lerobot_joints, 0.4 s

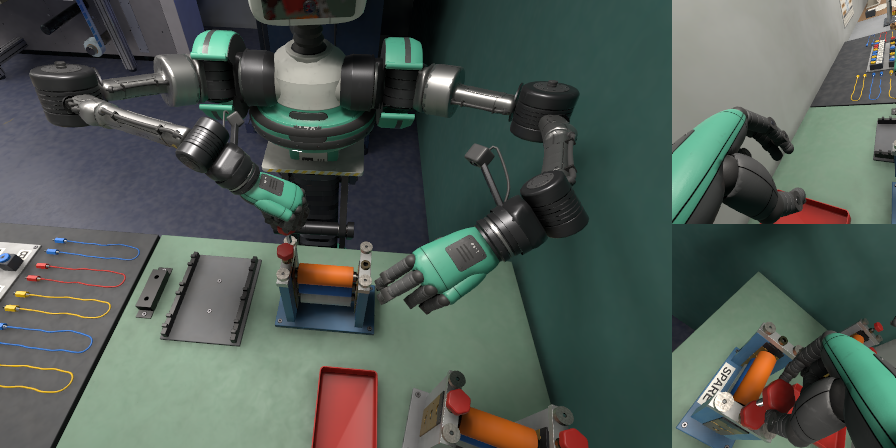R joints 111 45 -95 113 122 -60 -26, 365 -13 330, -1 -2 -100, -1 100 -2, 18, tips 14 24 124, 15 68 125, 7 45 62, -10 43 56, -22 42 51. L joints 109 60 -95 85 139 -60 -31, 524 181 404, -5 -41 -91, -59 75 -30, 38, tips 15 -20 125, 24 -73 125, 6 -74 125, -10 -40 66, -22 -39 60. Torso joints 366. Base. Camera 775 98 849, -62 -3 -78, -6 100 1
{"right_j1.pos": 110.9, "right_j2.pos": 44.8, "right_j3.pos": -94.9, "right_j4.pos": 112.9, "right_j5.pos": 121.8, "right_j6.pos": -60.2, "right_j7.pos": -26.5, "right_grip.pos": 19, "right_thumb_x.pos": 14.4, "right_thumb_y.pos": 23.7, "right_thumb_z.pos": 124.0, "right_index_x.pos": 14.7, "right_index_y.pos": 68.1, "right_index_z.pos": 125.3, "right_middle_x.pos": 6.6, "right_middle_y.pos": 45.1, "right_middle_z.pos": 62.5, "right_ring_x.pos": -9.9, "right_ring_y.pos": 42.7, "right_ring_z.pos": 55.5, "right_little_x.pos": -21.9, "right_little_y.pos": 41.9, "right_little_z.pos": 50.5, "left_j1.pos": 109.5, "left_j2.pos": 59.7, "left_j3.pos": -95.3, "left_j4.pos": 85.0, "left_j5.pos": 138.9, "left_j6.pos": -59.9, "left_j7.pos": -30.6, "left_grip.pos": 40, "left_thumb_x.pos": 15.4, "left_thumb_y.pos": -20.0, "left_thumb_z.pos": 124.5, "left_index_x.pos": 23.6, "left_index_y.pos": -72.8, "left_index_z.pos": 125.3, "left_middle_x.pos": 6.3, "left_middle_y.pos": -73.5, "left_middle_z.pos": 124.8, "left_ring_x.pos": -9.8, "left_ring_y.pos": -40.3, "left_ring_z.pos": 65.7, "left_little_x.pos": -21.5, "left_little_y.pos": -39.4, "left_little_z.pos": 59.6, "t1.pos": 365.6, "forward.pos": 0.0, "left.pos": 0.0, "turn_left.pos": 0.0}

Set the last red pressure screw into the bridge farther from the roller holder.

{"right_j1.pos": 105.2, "right_j2.pos": 23.2, "right_j3.pos": -93.0, "right_j4.pos": 95.6, "right_j5.pos": 125.4, "right_j6.pos": -62.3, "right_j7.pos": -40.7, "right_grip.pos": 3, "right_thumb_x.pos": 16.0, "right_thumb_y.pos": 36.0, "right_thumb_z.pos": 121.4, "right_index_x.pos": 16.4, "right_index_y.pos": 56.2, "right_index_z.pos": 122.5, "right_middle_x.pos": 6.6, "right_middle_y.pos": 45.1, "right_middle_z.pos": 62.4, "right_ring_x.pos": -10.0, "right_ring_y.pos": 42.6, "right_ring_z.pos": 55.7, "right_little_x.pos": -21.3, "right_little_y.pos": 41.5, "right_little_z.pos": 50.9, "left_j1.pos": 109.4, "left_j2.pos": 59.7, "left_j3.pos": -95.3, "left_j4.pos": 85.0, "left_j5.pos": 138.9, "left_j6.pos": -59.9, "left_j7.pos": -30.6, "left_grip.pos": 40, "left_thumb_x.pos": 15.5, "left_thumb_y.pos": -20.0, "left_thumb_z.pos": 124.5, "left_index_x.pos": 23.6, "left_index_y.pos": -73.4, "left_index_z.pos": 125.4, "left_middle_x.pos": 6.3, "left_middle_y.pos": -73.5, "left_middle_z.pos": 124.8, "left_ring_x.pos": -9.8, "left_ring_y.pos": -40.4, "left_ring_z.pos": 65.8, "left_little_x.pos": -21.4, "left_little_y.pos": -39.2, "left_little_z.pos": 59.6, "t1.pos": 365.6, "forward.pos": 0.0, "left.pos": -0.2, "turn_left.pos": 0.0}
